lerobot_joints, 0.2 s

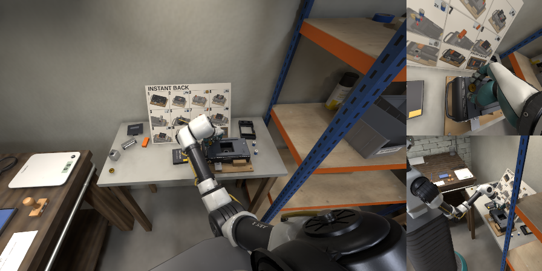R joints 23 -2 87 -31 -86 48, 529 -295 941, 0 0 -100, 61 -79 0, 26, tips 15 27 124, 24 67 125, 6 67 125, -10 40 64, -21 39 57. Torso joints 433. Base. Head -26 46. Camera 65 -38 1537, 63 -30 -72, -44 -90 0
{"j1.pos": 23.3, "j2.pos": -2.4, "j3.pos": 87.0, "j4.pos": -31.1, "j5.pos": -86.1, "j6.pos": 48.3, "grip.pos": 27, "thumb_x.pos": 14.5, "thumb_y.pos": 26.6, "thumb_z.pos": 124.0, "index_x.pos": 24.1, "index_y.pos": 67.5, "index_z.pos": 125.2, "middle_x.pos": 6.3, "middle_y.pos": 66.8, "middle_z.pos": 124.8, "ring_x.pos": -10.0, "ring_y.pos": 40.5, "ring_z.pos": 63.9, "little_x.pos": -21.4, "little_y.pos": 38.6, "little_z.pos": 56.5, "t1.pos": 432.6, "forward.pos": 0.0, "left.pos": 0.0, "turn_left.pos": 0.0, "pan.pos": -25.8, "tilt.pos": 45.7}

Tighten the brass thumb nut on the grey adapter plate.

{"j1.pos": 19.1, "j2.pos": 4.1, "j3.pos": 95.9, "j4.pos": -10.8, "j5.pos": -80.9, "j6.pos": 22.9, "grip.pos": 27, "thumb_x.pos": 14.6, "thumb_y.pos": 26.6, "thumb_z.pos": 124.0, "index_x.pos": 24.0, "index_y.pos": 67.6, "index_z.pos": 125.7, "middle_x.pos": 6.3, "middle_y.pos": 67.4, "middle_z.pos": 124.8, "ring_x.pos": -9.7, "ring_y.pos": 39.9, "ring_z.pos": 65.6, "little_x.pos": -20.8, "little_y.pos": 38.0, "little_z.pos": 57.8, "t1.pos": 432.6, "forward.pos": 0.1, "left.pos": 0.1, "turn_left.pos": 0.0, "pan.pos": -25.8, "tilt.pos": 45.7}
